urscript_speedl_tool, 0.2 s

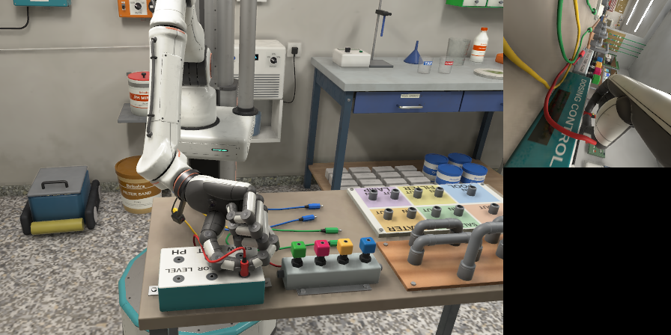R 6 475 585, 17 33 -93, 98 -11 14, 0, tips 24 52 154, 26 79 156, 9 63 91, -14 60 81, -31 58 73. Base. Camera 547, 1 43 90, 100 -3 0

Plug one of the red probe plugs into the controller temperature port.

speedl(in_tool([0.000, 0.000, 0.000, 0.00, 0.00, 0.00]), a=5)
rq_move(248)
set_thumb([-0.008, -0.063, 0.022])
set_index([-0.011, 0.067, 0.024])
set_middle([0.000, -0.007, 0.046])
set_ring([0.001, -0.009, 0.036])
set_little([0.004, -0.012, 0.028])
set_base([0.000, 0.000, 0.00])
